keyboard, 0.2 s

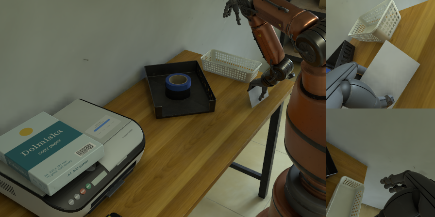R 274 669 1587, 0 100 0, -47 0 88, 81, tips 13 -10 103, 18 89 104, 3 90 105, -11 90 102. L 373 935 1378, 0 100 0, 57 0 -82, 10, tips 13 -28 104, 17 -56 105, 4 -44 105, -10 -48 102. Camera 962, -2 58 81, 100 3 0

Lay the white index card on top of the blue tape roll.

L> r2 x8 thumb 0 2 2 index 0 2 0 middle 0 2 0 ring 0 2 0
